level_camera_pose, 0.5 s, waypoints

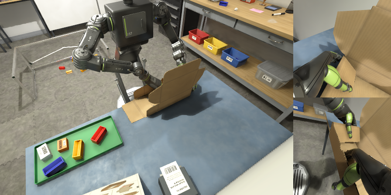R 24 736 739, -4 98 19, 98 8 -19, 96, tips 16 -8 122, 21 106 124, 4 106 126, -12 107 122, -28 104 102. L 218 701 713, -33 64 -70, -93 -9 35, 94, tips 15 8 124, 21 -101 125, 4 -101 125, -12 -102 122, -28 -100 105. Base. Camera 760, -3 74 67, 100 4 0
R506684435496598519598508481096t500500500i500500500m500500500r500500500l500500500 L555675428467564430407491535094t500500500i500500500m500500500r500500500l500500500 B500500500

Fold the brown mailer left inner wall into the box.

R505687435492597521597513481095t501500500m499497502 L557675430484577439402495519087t500495500i500502500m500503500r500503500l500502501 B500499500
